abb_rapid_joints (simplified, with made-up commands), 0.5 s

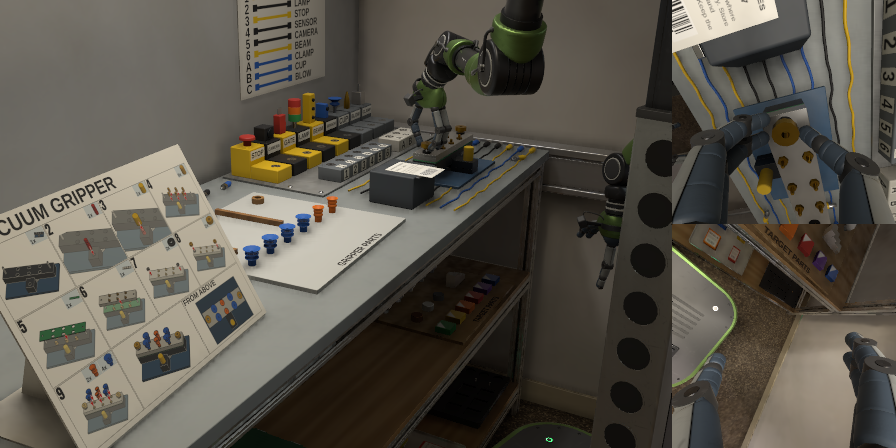R joints 14 -34 74 14 -48 16, 147 -236 720, 44 -24 -87, 64 -60 49, 126, tips 0 -75 146, 12 74 147, -12 74 147. L joints -37 12 81 -22 -60 -144, 515 -58 961, -1 0 -100, 100 -10 -1, 31, tips 0 25 145, 12 -23 146, -12 -23 146. Torso joints 823. Base. Camera -614 1408 1440, 66 -67 -35, -71 -70 1
T_ROB_R: MoveAbsJ [13.7,-34.1,74.4,13.6,-48.0,15.5], v10, fine, tool0;
T_ROB_R: g_MoveTo 126.1;
T_ROB_R: Set_thumb [0.0,-74.9,145.6];
T_ROB_R: Set_index [11.5,73.7,146.7];
T_ROB_R: Set_middle [-11.5,73.7,146.7];
T_ROB_L: MoveAbsJ [-36.6,11.6,81.5,-22.2,-59.6,-143.5], v10, fine, tool0;
T_ROB_L: g_MoveTo 31.1;
T_ROB_L: Set_thumb [0.0,25.0,145.3];
T_ROB_L: Set_index [11.5,-23.3,146.5];
T_ROB_L: Set_middle [-11.5,-23.1,146.2];
Set_torso [823.0];
Set_base [0.0,0.0,0.0];

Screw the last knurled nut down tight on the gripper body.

T_ROB_R: MoveAbsJ [13.5,-34.1,74.4,13.6,-48.0,15.7], v10, fine, tool0;
T_ROB_R: Set_thumb [0.0,-74.8,145.6];
T_ROB_R: Set_index [11.5,73.6,146.8];
T_ROB_R: Set_middle [-11.5,73.6,146.8];
T_ROB_L: MoveAbsJ [-40.2,24.8,62.5,-38.6,-97.6,-75.9], v200, fine, tool0;
T_ROB_L: g_MoveTo 30.9;
T_ROB_L: Set_thumb [0.0,24.7,146.0];
T_ROB_L: Set_index [11.5,-22.9,146.4];
T_ROB_L: Set_middle [-11.5,-22.9,146.1];
Set_base [0.0,0.1,0.0];
